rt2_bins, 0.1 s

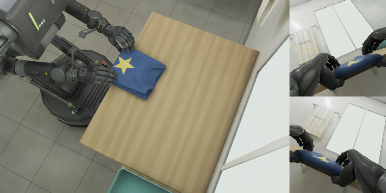R 373 -50 12, 79 36 -50, 53 1 85, 44, tips 15 18 124, 21 76 126, 4 77 125, -13 75 122, -28 77 109. L 370 85 13, 80 -33 -50, -53 -1 -85, 42, tips 15 -19 124, 21 -75 125, 4 -77 125, -12 -75 122, -28 -77 109. Base. Camera 754 -412 1074, -18 30 -94, 89 45 -3

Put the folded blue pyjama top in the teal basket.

0 128 128 128 128 128 128 206 129 133 127 128 125 128 128 126 128 128 128 128 128 128 128 128 128 128 128 128 128 183 128 130 128 128 128 128 128 128 128 128 127 128 128 127 128 128 128 128
